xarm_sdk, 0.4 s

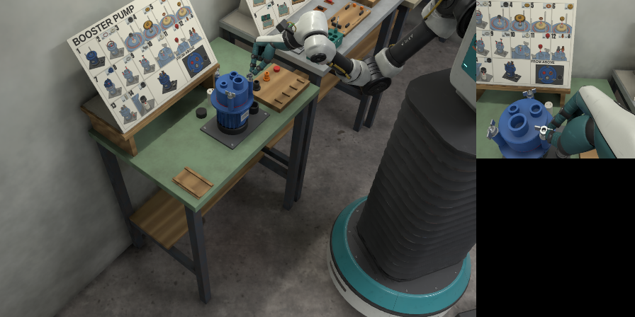R 527 -362 993, 53 18 -83, 30 -95 -1, 0, tips 15 37 124, 17 50 125, 6 45 65, -10 42 58, -22 41 53. Base. Camera 933 649 1898, -21 -60 -77, -94 33 0
arm.set_servo_cartesian([527.0, -361.9, 992.9, -179.2, -34.2, 16.9])
arm.set_gripper_position(0)
arm.move_thumb(15.1, 36.5, 124.3)
arm.move_index(16.8, 50.1, 125.2)
arm.move_middle(6.3, 44.5, 64.8)
arm.move_ring(-10.4, 41.8, 57.7)
arm.move_little(-21.7, 41.0, 52.6)
base.move(0.0, 0.0, 0.0)

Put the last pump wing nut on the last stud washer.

arm.set_servo_cartesian([526.2, -362.1, 985.1, -179.6, -34.5, 17.1])
arm.move_thumb(16.0, 44.2, 122.3)
arm.move_index(17.1, 46.1, 123.8)
arm.move_middle(6.3, 44.6, 64.8)
arm.move_ring(-10.6, 42.1, 57.6)
arm.move_little(-21.2, 41.0, 52.5)
base.move(-0.2, 0.0, 0.0)
